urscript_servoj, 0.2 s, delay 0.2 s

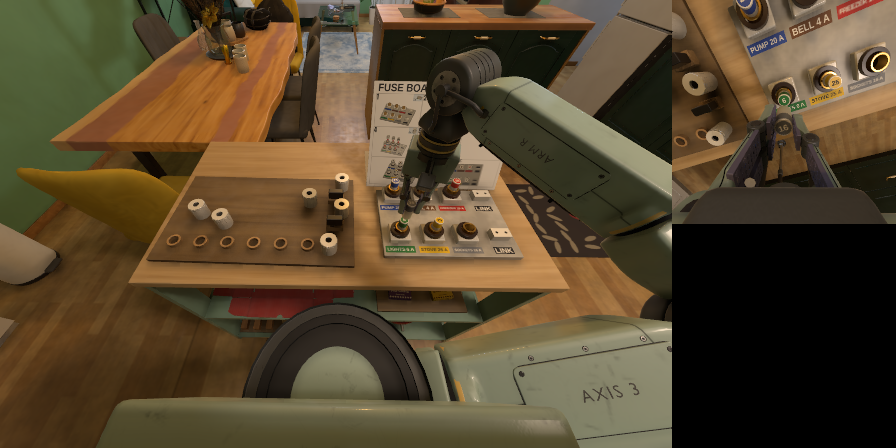R joints 89 104 -70 121 -67 99 -123, 569 -162 159, 0 1 -100, -35 -94 -1, 20. Torso joints 597. Base. Head 1 53. Camera 229 1 537, 60 1 -80, 1 -100 0
servoj([1.5539, 1.8070, -1.2189, 2.1091, -1.1738, 1.7330, -2.1530])
rq_move(213)
set_torso([0.597])
set_base([0.000, 0.000, 0.0000])
set_head([0.0135, 0.9316])

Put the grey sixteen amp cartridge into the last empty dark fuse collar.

servoj([1.6620, 1.8043, -1.2983, 1.8920, -1.2573, 1.7477, -2.5037])
rq_move(223)
set_base([0.000, 0.000, -0.0001])
